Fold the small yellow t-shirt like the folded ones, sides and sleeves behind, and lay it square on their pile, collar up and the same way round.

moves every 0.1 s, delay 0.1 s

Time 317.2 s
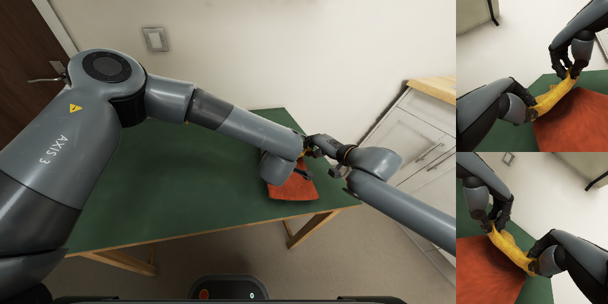C547 R573608353484591539475458587002t512546622i525561625m506569624r486559621e627572233 L543607351512591541484542411004t517455623i525437626m506433624r487443621e456529310 E500546

B483500500
B483500500
B483500500
B484500500
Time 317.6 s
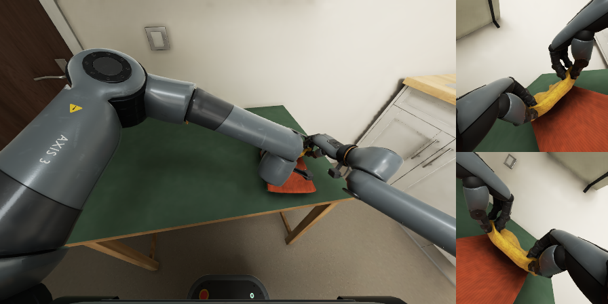C547 R573608353484591539475458587002t512546622i525561625m506569624r486559621e627572234 L543607351512590541484542411004t517455623i525437626m506433624r487443621e456529310 E500546

B484500500
B485500500
B485500499
B486500499
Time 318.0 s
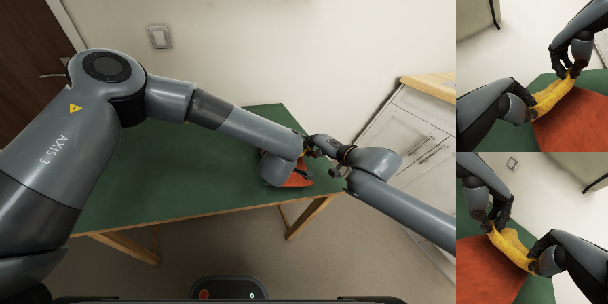C547 R573608353484591539475458587002t512546622i525561625m506569624r486559621e627572233 L543607351512590541484542411004t517455623i525437626m506433624r487443621e456529310 E500546

B487500500
B488500500
B489500500
B490500500
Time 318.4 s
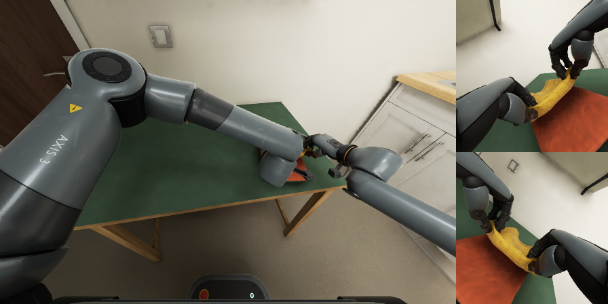C547 R573608353484591539475458587002t512546622i525561625m506569624r486559621e627572233 L543607351512591541484542411004t517455623i525437626m506433624r487443621e456529310 E500546

B492500500
B493500500
B494500500
B496500500
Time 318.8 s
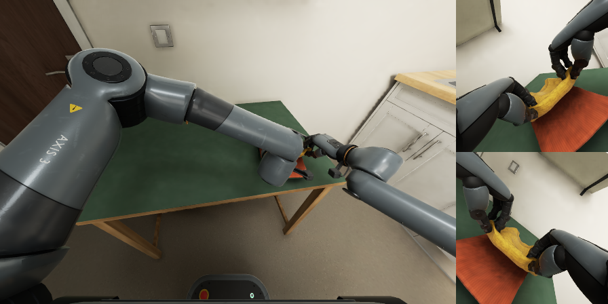C547 R573608353484591539475458587002t512546622i525561625m506569624r486559621e627572233 L543607351512591541484542411004t517455623i525437626m506433624r487443621e456529310 E500546

B498500500
hold
hold
hold
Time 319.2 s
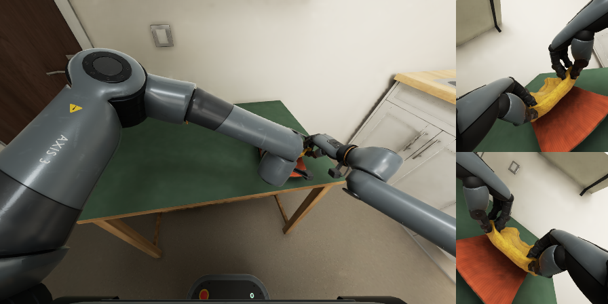C547 R573608353484591539475458587002t512546622i525561625m506569624r486559621e627572233 L543607351512591541484542411004t517455623i525437626m506433624r487443621e456529310 E500546

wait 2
R500500499
R499501498 L499500498
R499501496501500501500 L499500497501501500500
R499501495501501501500 L499500496
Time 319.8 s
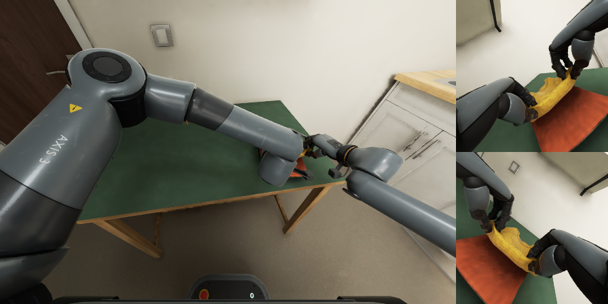C547 R573608352484590539475458587002t512546622i525561625m506569624r486559621e627573232 L543608351513590541484542411004t517455623i525437626m506433624r487443621e456529309 E500546

R499501495501501500500 L499501496501501500500
R499501495502501500500 L499501496502501500500
R499502494 L498501496502501500500
R499502494501501500500 L498502495501501500500
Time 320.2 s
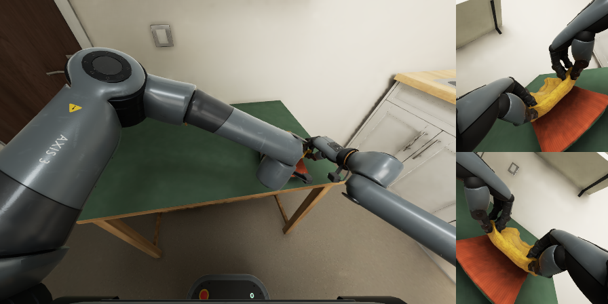C547 R573609351484590542476456586002t512546622i525561625m506569624r486559621e626576229 L543608350513590542482544412004t517455623i525437626m506433624r487443621e456529309 E500546

R499502494501501500500 L498502495501501500500
R499503494502501500500 L499503495502501500500
R499503495502501500500 L499503495502501500500
R499503495 L499502495502501500500
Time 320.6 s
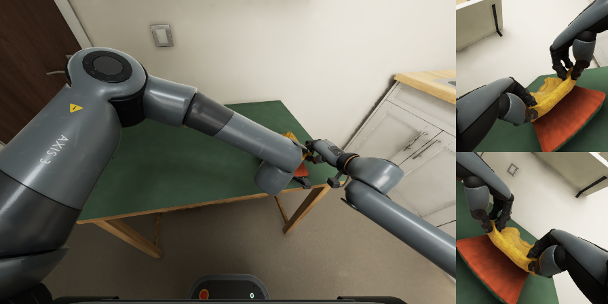C547 R572610348484589544477454586002t512546622i525561625m506569624r486559621e624580226 L542609348514589544481546413004t517455623i525437626m506433624r487443621e456529309 E500546

R499503495501500499500 L499502495
R499503495502500500500 L499503495502500500500
R499503495502500500500 L499504495
R499504495502500500500 L499503495502500500500
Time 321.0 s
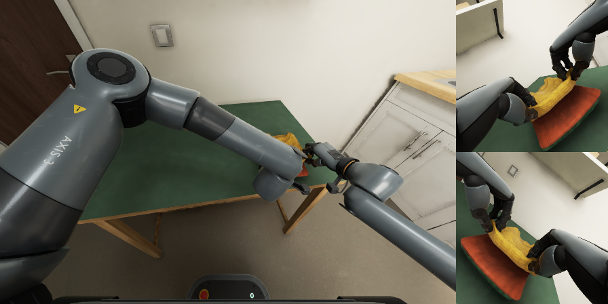C547 R572611346485587546478452585002t512546622i525561625m506569624r486559621e623583222 L542610346514587547481549415004t517455623i525437626m506433624r487443621e457529309 E500546

R499504495 L499503496
R499504495501500500500 L499504496501501500500
R499504496502500500500 L499504496502501500500
R500504496 L499504496502500500500
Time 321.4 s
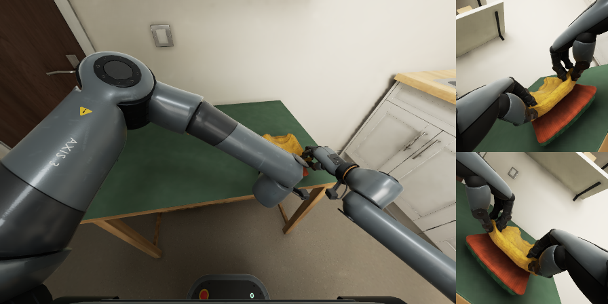C547 R572613344485586548478449583002t512546622i525561625m506569624r486559621e620587218 L542612344514586549480551416004t517455623i525437626m506433624r487443621e459530309 E500546

R500504496501500500500 L500504496
R500503497501500500500 L500503496501500501500
R500502498501500500500 L499502498
R500501499
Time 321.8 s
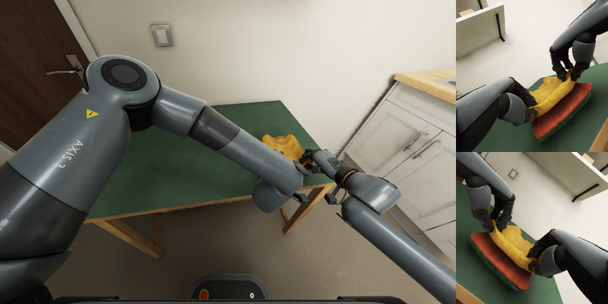C547 R572614343485585550478448582002t512546622i525561625m506569624r486559621e619588216 L541613342514585551480552417004t517455623i525437626m506433624r487443621e460531309 E500546

hold
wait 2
Rt507518492i499486495m500494498r500502501 Lt503481491i499518493m500504499r500497500
Rt505496499i500499498m500501499r499510501 Lt501502498i500503497m500498500r499491500
Rt505477501i501512499m500506500r499512500 Lt500523501i501489499m500492501r499487500
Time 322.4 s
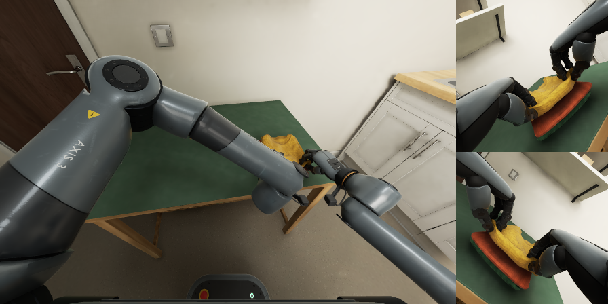C547 R572615343485585550478447582002t512546622i525561625m506569624r486559621e618588216 L541614342514585551480552417004t517455623i525437626m506433624r486442621e460531309 E500546

Rt505477501i501515499m500508500r499515500 Lt500523501i501486499m500491501r499484500
Rt502472501i501515500 Lt500526500i501485499r499488500
Rt500486500i501507500 Lt500513500i501494500
Rt499494500i500501500 Lt500505500i500499500
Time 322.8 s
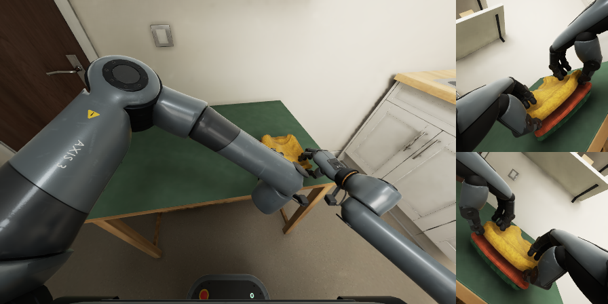C547 R572615343485585550478447582036t518523623i526575624m506576624r485575621e618588216 L541614342514585551480552417037t517478624i526425625m506424625r485426621e460531309 E500546

hold
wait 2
L500500499
R500500499500501500500 L500500498501500499500
R500500498 L500500497
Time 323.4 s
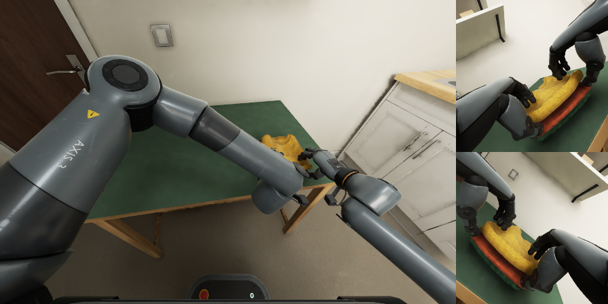C547 R572615343485585550478447582043t517517623i526576624m506577624r485576621e618588216 L541613342514585551480552417043t517483624i526424625m506424625r485423621e460531309 E500546

R500500497 L500500496500500500500
R500499497 L500499496
R500499497 L500499497
R500499496 L500499497
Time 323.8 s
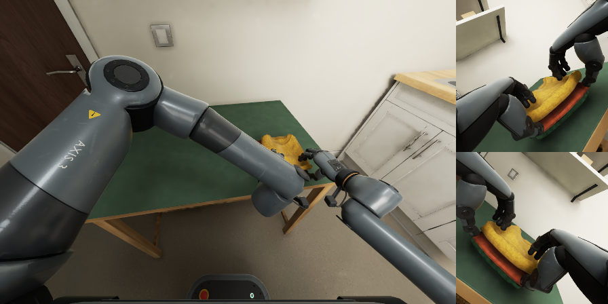C547 R572614342485585550479447582043t517517623i526576624m506577624r485576621e618589215 L541613341514585551480553417043t517483624i526424625m506424625r485423621e461531309 E500546

R500498496 L499499496499500500500
R500498496499500500500 L499498496
R500498497498500500500 L500497497499500500500
R500498497 L500497497498500500500
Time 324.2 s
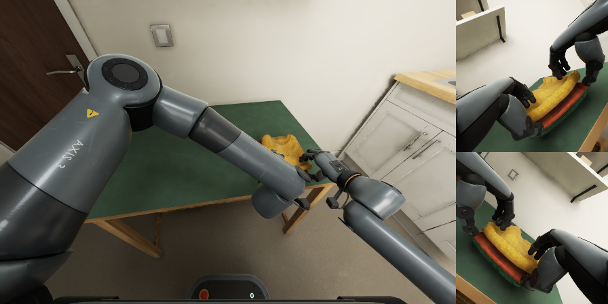C547 R572614340485585550479448583043t517517623i526576624m506577624r485576621e618588213 L541613339514585550480552417043t517483624i526424625m506424625r485423621e461530309 E500546

R500497496499500500500 L499497497
R500496496498500500500 L499497496499500500500
R500496497 L500496496499500500500
R500496497498500500500 L500496497498500500500
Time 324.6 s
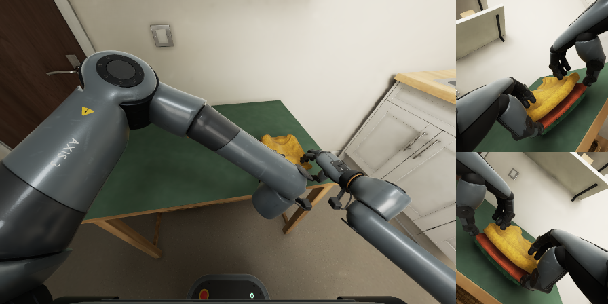C547 R572612338485587548479450584043t517517623i526576624m506577624r485576621e620584213 L541612337514586548480550416043t517483624i526424625m506424625r485423621e460529309 E500546

R500496497 L499496497498500500500
R500495497498500500500 L499496497498500500500
R500495497 L500495497498500500500
R500495498499500500500 L500495498
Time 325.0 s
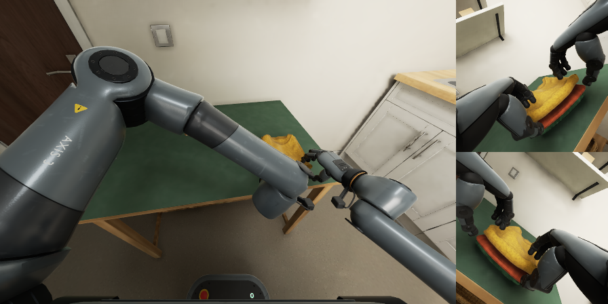C547 R572611337485588545479452585043t517517623i526576624m506577624r485576621e621581213 L541610336514588546480548415043t517483624i526424625m506424625r485423621e459528309 E500546

R501495498498500500500 L499495499498500500500
R500495498 L499495499
R500495498498500500500 L500495498498500500500
R500495498 L500495498
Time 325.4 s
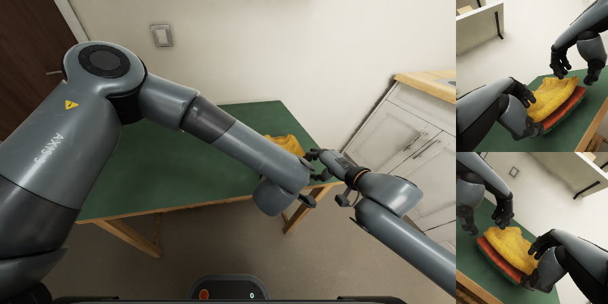C547 R572609336485589543478454586043t517517623i526576624m506577624r485576621e622578213 L541608335514589544481546413043t517483624i526424625m506424625r485423621e457527309 E500546

R500495499498500500500 L500495498499500500500
R501495499e505485502 L499495498498500500500
R501495499499500500500e505482503 L499495499
R500495498499500500500e505480501 L500495499499500500500
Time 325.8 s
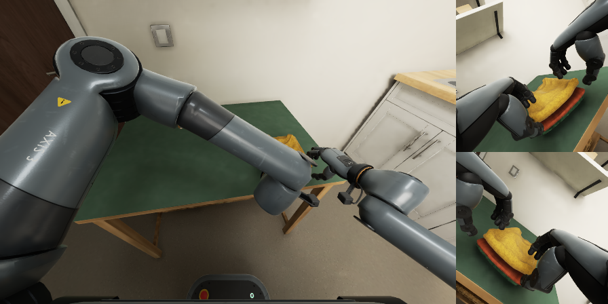C547 R572607335485590541478457587043t517517623i526576624m506577624r485576621e624571214 L541605334514590541481543412043t517483624i526424625m506424625r485423621e455525308 E500546

R500494499498500500500e505480503 L500495498498500500500
R500495499e504481504 L500495499
R500495499499500500500e503482503 L499495499499500500500
R500495499499500500500e502485502 L499495499499500500500
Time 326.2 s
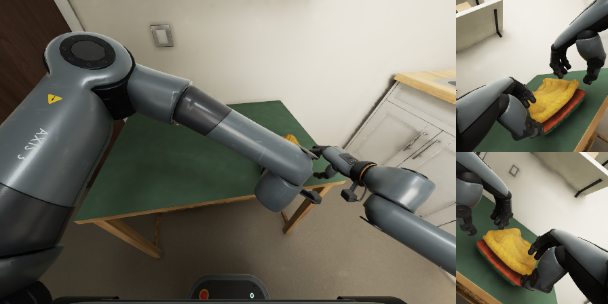C547 R572605335485591539478458588043t517517623i526576624m506577624r485576621e626564215 L541604334514591540481542411043t517483624i526424625m506424625r485423621e454524308 E500546

R500495499499500500500e502484504 L500495499498500500500
R500495500499500500500 L500496500
R500496500 L499496500499500500500
R500496500499500500500e501488502 L499496500
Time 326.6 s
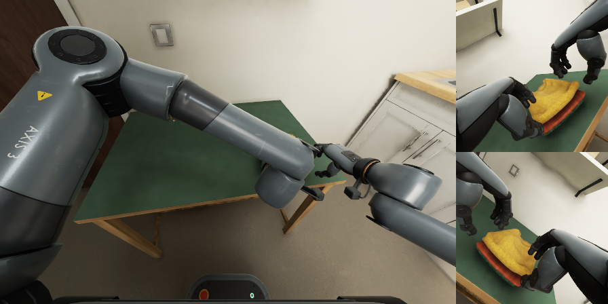C547 R573602334485592537478460589043t517517623i526576624m506577624r485576621e626557216 L541601333514592538480540410043t517483624i526424625m506424625r485423621e453522308 E500546

R500496499e500486502 L500496500499500500500
R500496499499500499500 L500496500
R500496500499500500500 L500497500499500500500
R500497500499500500500 L500497500
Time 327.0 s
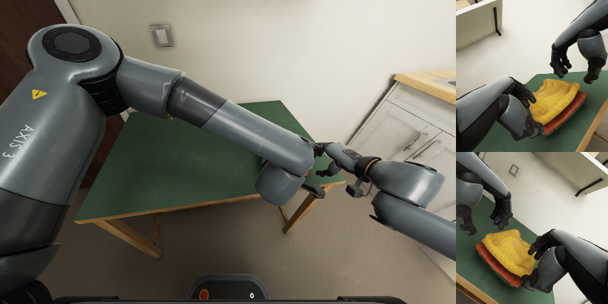C547 R573601334485592536478461590043t517517623i526576624m506577624r485576621e627553216 L541600333514592537481539410043t517483624i526424625m506424625r485423621e452522308 E500546

R500497500e500490502 L500497500
Re500491502
hold
hold
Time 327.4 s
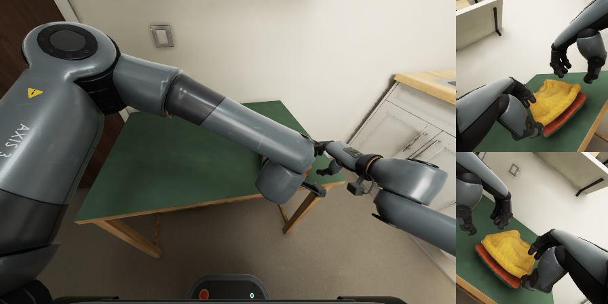C547 R573600334485592535478462590043t517517623i526576624m506577624r485576621e627550217 L541599333514592536481538410043t517483624i526424625m506424625r485423621e452522307 E500546

L494498497498500500500
L488497495497499501500
L484496495498499501500
L482496493497499501500
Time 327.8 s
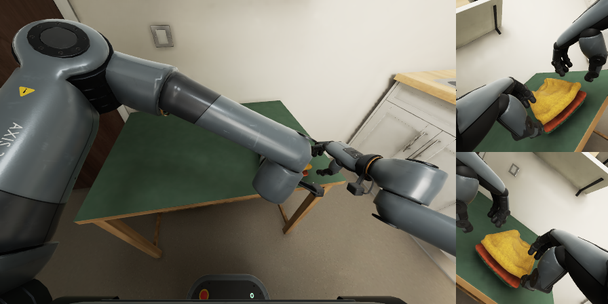C547 R573601334485592535478462590043t517517623i526576624m506577624r485576621e627550217 L538599332514593534481536409043t517483624i526424625m506424625r485423621e449521307 E500546

L480495493497499502500
L477495493496499502500
L475496493496499502500
L473497493495499502500
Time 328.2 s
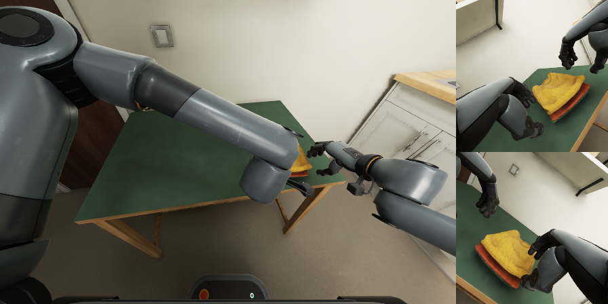C547 R573600334485592535478462590043t517517623i526576624m506577624r485576621e627550217 L529597329511595530481532407043t517483624i526424625m506424625r485423621e441518306 E500546

L472498495495499502500
L471499496496499502500
L471500496496499502500
L470500496496500502500
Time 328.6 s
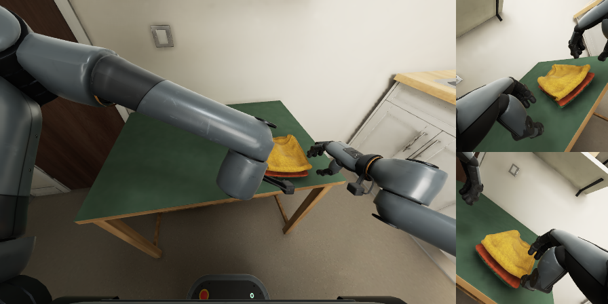C547 R573600334485592535478462590043t517517623i526576624m506577624r485576621e627550217 L516596326508597523482524405043t517483624i526424625m506424625r485423621e426516301 E500546

L470500496497500502500
L471500496497500502500
L473500496497499502500
L475500496497499502500
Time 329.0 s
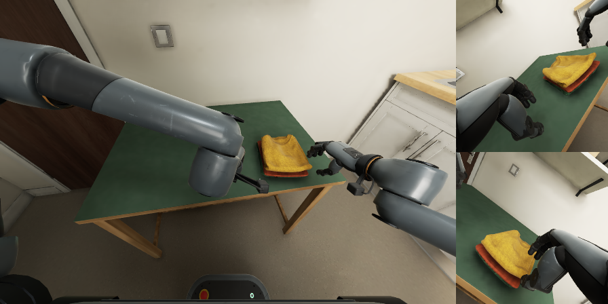C547 R573600334485592535478462590043t517517623i526576624m506577624r485576621e627550217 L504596324506598519481520404043t517483624i526424625m506424625r485423621e416515297 E500546

L476499497497500502500
L478499497497500502500
L481500498
L485500498499500501500
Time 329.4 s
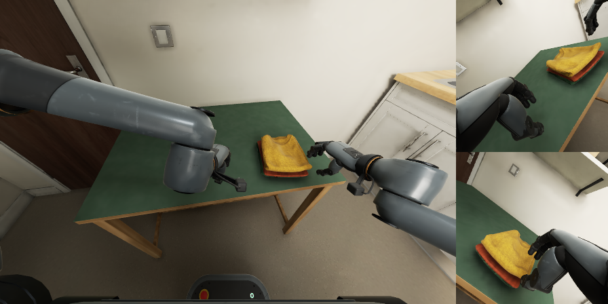C547 R573600334485592535478462590043t517517623i526576624m506577624r485576621e627550217 L494596322504599515482515403043t517483624i526424625m506424625r485423621e406515290 E500546

L492500499
hold
hold
R500499502499500500500t500497500i500503500m500503500r500503500e501500502 L504500502499500500500t500502500i500498500m500498500r500498500
